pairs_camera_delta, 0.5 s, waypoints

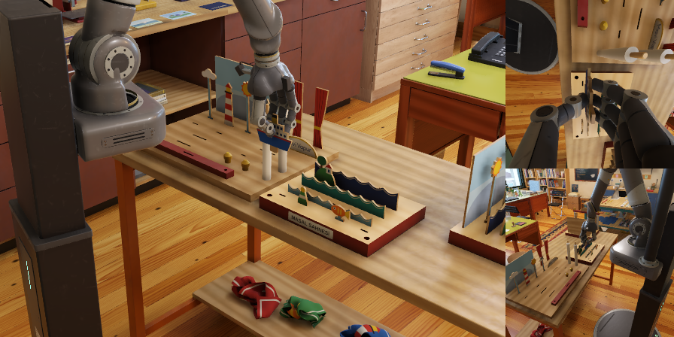R 52 -103 1797, 10 84 54, 68 -45 57, 0, tips 0 -13 174, 30 8 177, 0 9 177, -30 9 177. Base. Camera 917, 0 -90 -44

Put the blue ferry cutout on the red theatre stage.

position x=+133 y=+97 z=-21 rotation rx=-0.5 ry=+0.3 rz=+0.1 grip=+1 thumb thumb_x=+0 thumb_y=+28 thumb_z=-16 index index_x=+0 index_y=-14 index_z=-7 middle middle_x=+0 middle_y=-14 middle_z=-7 ring ring_x=+0 ring_y=-15 ring_z=-6 | base forward=+0 left=+0 turn_left=+0.0
